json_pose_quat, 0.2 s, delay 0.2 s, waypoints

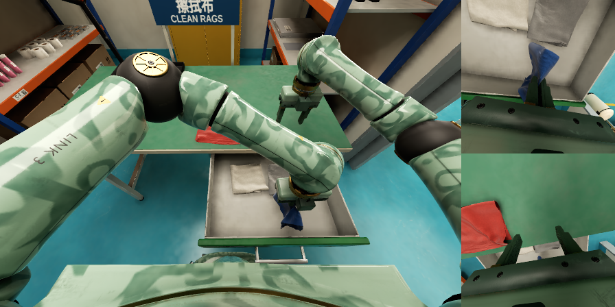R 583 -210 874, 0 0 -100, 1 -100 0, 69. L 311 -181 817, -1 -14 -99, 2 -99 14, 4. Base. Head 0 56. Camera 179 0 1262, 56 0 -83, 0 -100 0
{"right": {"position": [0.583, -0.210, 0.874], "rotation": [0.002, -1.000, -0.004, 0.002], "gripper": 0.069}, "left": {"position": [0.311, -0.181, 0.817], "rotation": [0.072, 0.997, 0.008, -0.004], "gripper": 0.004}, "base": [0.000, 0.000, 0.000], "head": [0.000, 0.979]}

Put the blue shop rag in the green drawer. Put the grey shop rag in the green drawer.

{"left": {"position": [0.306, -0.162, 0.800], "gripper": 0.000}, "base": [0.000, 0.000, 0.001]}
